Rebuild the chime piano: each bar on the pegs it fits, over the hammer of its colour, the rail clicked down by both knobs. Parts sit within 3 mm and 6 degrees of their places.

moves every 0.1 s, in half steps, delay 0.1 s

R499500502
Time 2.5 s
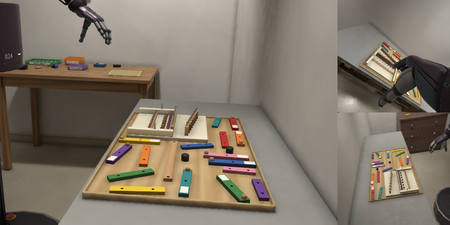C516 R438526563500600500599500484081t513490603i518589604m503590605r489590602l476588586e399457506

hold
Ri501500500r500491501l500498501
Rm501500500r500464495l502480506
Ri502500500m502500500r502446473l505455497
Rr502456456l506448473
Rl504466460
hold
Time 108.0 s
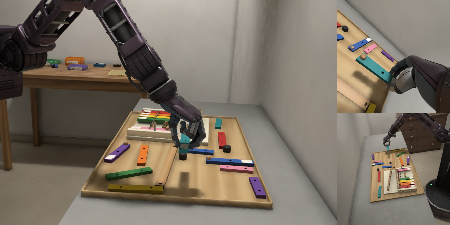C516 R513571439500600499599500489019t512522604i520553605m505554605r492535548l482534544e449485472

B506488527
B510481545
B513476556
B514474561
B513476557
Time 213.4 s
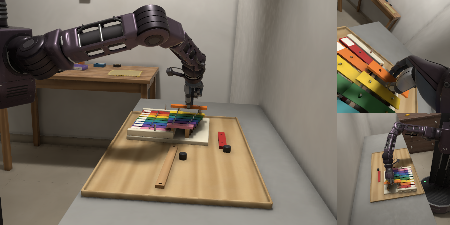C516 R522580561500600500512500599018t513523604i520553606m505554606r491533551l482535543e489509487

R496502499
R497506500
R497510500
R497510500
R497506500
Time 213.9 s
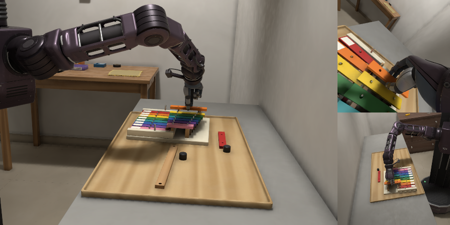C516 R522581561501600500513500599018t513523604i520553606m505554606r491533551l482535543e490509486

hold
hold
Rt501508498i499496499m500496499r500499501
Rt500503500i500499500m500499500r500500501
Rt500499500i500501500m500501500r500501500
Rt500497500i500503500m500503500r500501499
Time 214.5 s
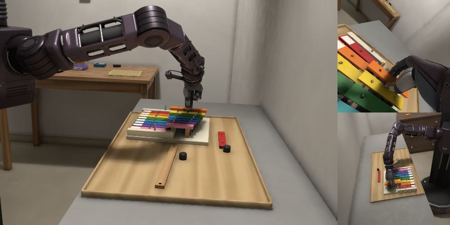C516 R522582561501600500513500599018t513523605i520554606m506554606r491532551l482535543e490510487

Rt500495500i500505500m500505500
Rt500493500i500508500m500508500r500500502l500500502
Rt500497500i500506500m500505500r500501503l500499503
Rm500503499l501498505
Ri499500500r500500503l500499503
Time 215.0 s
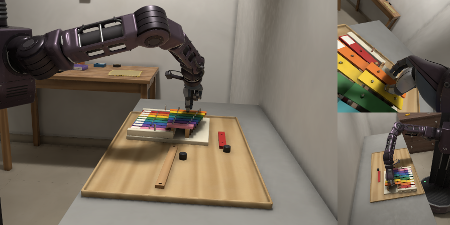C516 R522582561501600500513500599033t513516605i521561606m506561606r491533552l481534544e490510487

Rr500500502
R497496500l500500501
R497482500l501500501
R498466499500502500500l501500501
R504466488500512500500l500500501
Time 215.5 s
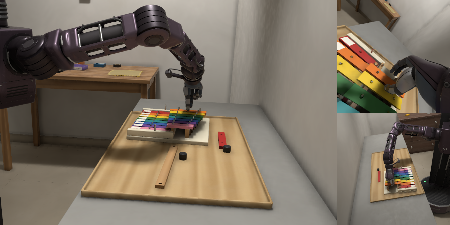C516 R522581561501600500513500599032t513517605i520561606m506562605r491534555l482533548e490509486

R513478477500526500500l500500501
R525490459500546500500l500500502
R536496444500564500500
R542498434500574500500
R543498432498576499500e462430549
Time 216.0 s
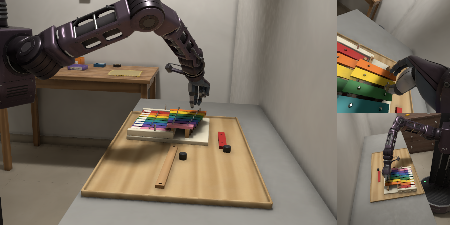C516 R528577552500600500547500588032t513517605i520561606m506562605r491534555l482533550e486499485

R544498431498576499500
R542496434500574500500
R534496448500560500500e476476560
R523498464498542499500e489492530
R517500472497532500500e498502509
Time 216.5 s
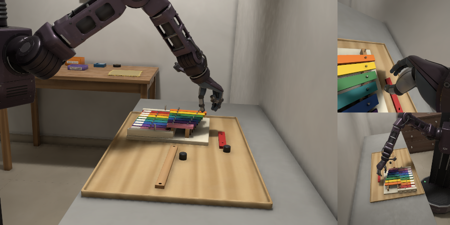C516 R538576537500600500588500548032t513517605i520561606m506562605r491534555l482533550e477486499

R515500474500530500500e502502501
R514498475500528500500e503504500
R522498466500540500500e507506495
R531498451500558500500e513514480
R534504448500560500500e519522472
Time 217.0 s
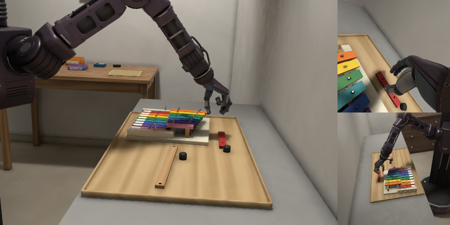C516 R542576530500600500597501524032t513517605i520561606m506562605r491534555l482533550e477487499

R526510457500548497500e520526475
R514530475498528499500e524534483
R503556490e530546485
R500566497e531552486
R498560499e527548485
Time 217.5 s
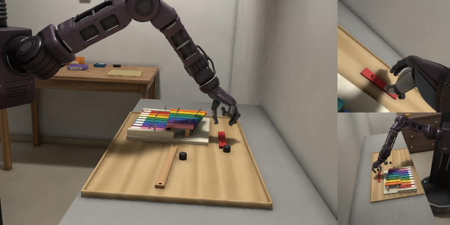C516 R548584521500600499599500490032t513517605i520561606m506562605r491534555l482533550e483494494

R497538500e517534488
hold
hold
hold
hold
R498508499
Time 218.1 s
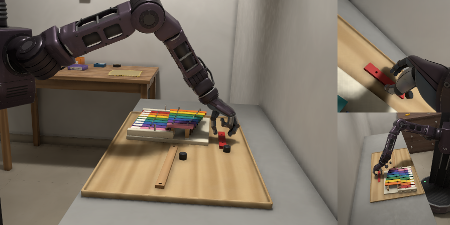C516 R548591521500600500599500490032t513517605i520561606m506562605r491534555l482533550e486501492

R500518500
R500524500
R497522500501500498500
R497514500
R497504500
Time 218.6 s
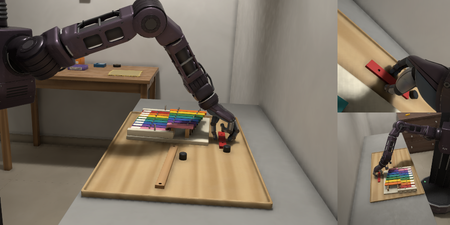C516 R548595521500600500599500490032t513517605i520561606m506562605r491534555l482533550e487504493

hold
Ri501500499
hold
Rt500506500i500494500m500495500
Ri500496500
Ri500496500
Rt500506499i500495500m500495500
Rt500507499m500495500
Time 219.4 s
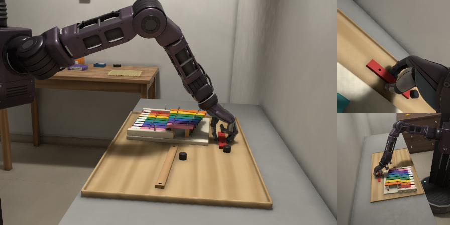C516 R548596521500600500600500490025t513519605i520557605m506558605r491534555l482533550e488504493

Ri500495500m500495500
Rt500501500i500499500m500495500
Rt500504499i500498499m500499499
Rt500509498i499496499m499498499r500500498l500500498
Rt501513497i499495499m499497498l501500498
R497484500i499495499r500500497
